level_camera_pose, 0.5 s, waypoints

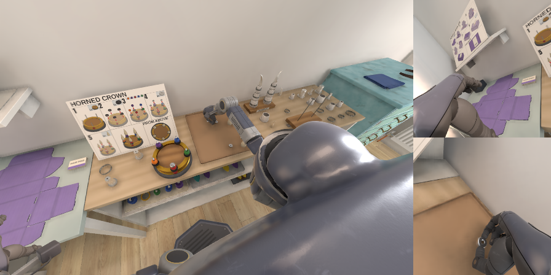R 14 602 602, -3 100 4, -60 -5 80, 7, tips 18 30 106, 18 62 108, 7 44 68, -9 40 60, -21 40 54. L -484 432 21, -46 83 33, 67 56 -49, 96, tips 15 12 123, 21 -106 124, 4 -106 125, -13 -107 122, -28 -104 102. Base. Head -37 52. Camera 634, 0 79 62, 100 0 0
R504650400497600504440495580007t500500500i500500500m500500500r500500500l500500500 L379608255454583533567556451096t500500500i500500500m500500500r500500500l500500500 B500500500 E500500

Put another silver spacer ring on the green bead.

R496633385497600503440496580000t500503498i501496498m500500496r499502498l500501498
